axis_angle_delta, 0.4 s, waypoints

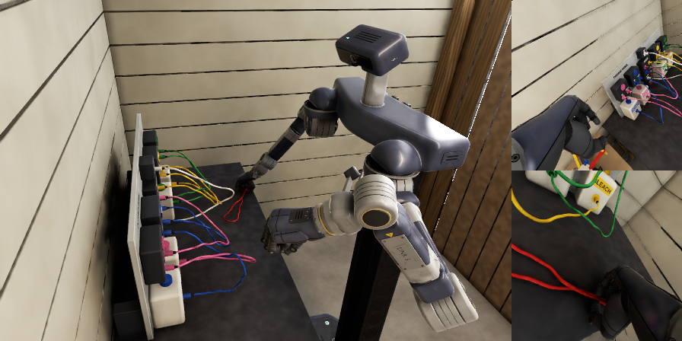R 263 -598 -2, 0 0 -100, 78 -63 0, 1, tips 17 34 106, 19 57 108, 6 45 64, -10 42 57, -22 41 52. L 406 342 511, 12 -25 -96, -88 43 -22, 12, tips 15 -28 124, 16 -66 125, 6 -44 75, -10 -40 66, -21 -39 59. Base. Camera 598 864 1014, -22 -83 -51, -97 24 2

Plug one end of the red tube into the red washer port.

right position: -0.3 -7.2 0.0; rotation: -0.96 -0.15 0.24 0.1; gripper: 0.0; thumb: 0.1 0.4 -0.1; index: 0.1 -0.4 -0.2; middle: 0.0 0.0 0.0; ring: 0.0 0.0 0.0; little: 0.0 0.0 0.0
left position: 0.0 0.0 0.0; gripper: 1.2; thumb: 0.0 0.0 0.0; index: 0.0 0.0 0.0; middle: 0.0 0.0 0.0; ring: 0.0 0.0 -0.1; little: 0.1 0.0 -0.1
base: 0.0 0.0 0.0
